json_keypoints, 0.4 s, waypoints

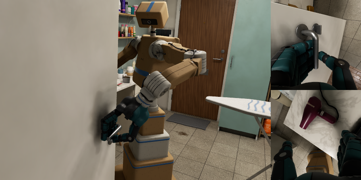R 652 -247 177, 28 16 -95, -23 -95 -23, 156, tips 0 -96 181, 43 93 184, 14 93 184, -14 93 184, -43 93 184. L 435 716 220, 51 -29 -81, -65 48 -58, 7, tips 0 18 179, 43 -15 183, 14 -15 183, -14 -15 183, -43 -15 183. Camera 597 1484 621, -29 -92 -27, -96 29 5
{"right": {"points": [618.0, -265.5, 290.4, 672.5, -163.3, 196.8, 631.4, -330.1, 156.9], "thumb": [0.0, -95.8, 180.6], "index": [42.7, 92.9, 183.7], "middle": [14.2, 92.9, 183.7], "ring": [-14.2, 92.9, 183.7], "little": [-42.7, 92.9, 183.7]}, "left": {"points": [374.3, 751.6, 317.4, 426.0, 723.1, 212.0, 443.9, 709.8, 227.9], "thumb": [0.0, 18.4, 179.1], "index": [42.7, -14.8, 183.0], "middle": [14.2, -14.7, 183.0], "ring": [-14.2, -14.8, 183.0], "little": [-42.7, -14.8, 183.1]}}

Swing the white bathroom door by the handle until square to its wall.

{"right": {"points": [617.5, -263.9, 290.6, 672.2, -161.7, 197.1, 631.0, -328.5, 157.1]}, "left": {"points": [318.2, 809.4, 318.5, 374.9, 782.3, 215.8, 387.0, 771.4, 227.3], "thumb": [0.0, 7.5, 174.9], "index": [42.7, -10.0, 181.3], "middle": [14.2, -10.0, 181.3], "ring": [-14.2, -10.0, 181.3], "little": [-42.7, -10.0, 181.3]}}
